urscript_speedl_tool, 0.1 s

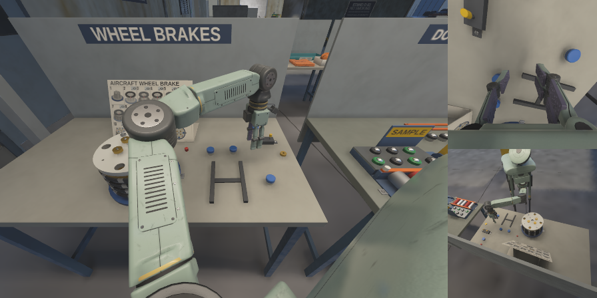R 118 395 525, 0 100 -1, 31 -1 -95, 50. Base. Head -34 40. Camera 510, 0 64 77, 100 0 0

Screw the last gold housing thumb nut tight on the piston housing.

speedl(in_tool([0.254, 0.078, 0.078, 0.01, 0.00, -0.95]), a=5)
rq_move(149)
set_base([0.000, 0.000, 0.00])
set_head([0.00, 0.00])
